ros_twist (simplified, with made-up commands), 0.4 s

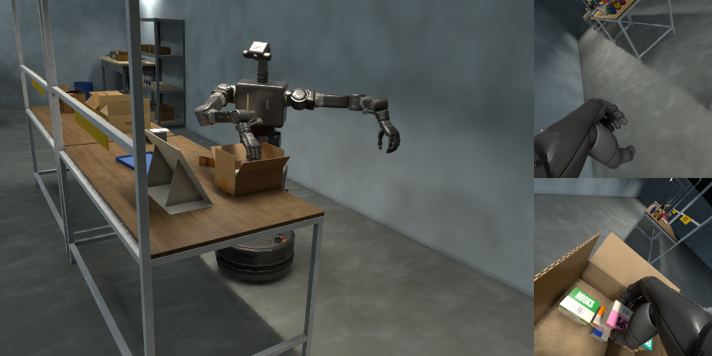R 604 81 908, 0 0 -100, 72 70 0, 39, tips 12 13 124, 21 67 126, 4 67 125, -13 67 121, -27 82 109. L 408 694 979, -6 -5 -100, -76 -64 7, 40, tips 15 -19 124, 21 -74 126, 4 -75 125, -13 -75 121, -27 -77 109. Base. Camera 2499 445 1491, -93 -15 -32, -17 98 5

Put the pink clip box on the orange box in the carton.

right_twist: {linear: {x: -0.002, y: -0.001, z: -0.078}, angular: {x: -0.01, y: 0.01, z: 0.01}}
right_gripper: {position: 0.024}
right_thumb: {thumb_x: 0.000, thumb_y: 0.000, thumb_z: 0.000}
right_index: {index_x: 0.000, index_y: 0.000, index_z: 0.000}
right_middle: {middle_x: 0.000, middle_y: 0.000, middle_z: 0.000}
right_ring: {ring_x: 0.000, ring_y: 0.000, ring_z: 0.000}
right_little: {little_x: 0.000, little_y: 0.000, little_z: 0.000}
left_twist: {linear: {x: -0.001, y: -0.001, z: 0.001}, angular: {x: 0.00, y: 0.00, z: 0.00}}
left_gripper: {position: 0.040}
left_thumb: {thumb_x: 0.000, thumb_y: 0.000, thumb_z: 0.000}
left_index: {index_x: 0.000, index_y: 0.000, index_z: 0.000}
left_middle: {middle_x: 0.000, middle_y: 0.000, middle_z: 0.000}
left_ring: {ring_x: 0.000, ring_y: 0.000, ring_z: 0.000}
left_little: {little_x: 0.000, little_y: 0.000, little_z: 0.000}
cmd_vel: {linear: {x: 0.000, y: 0.000}, angular: {z: 0.000}}
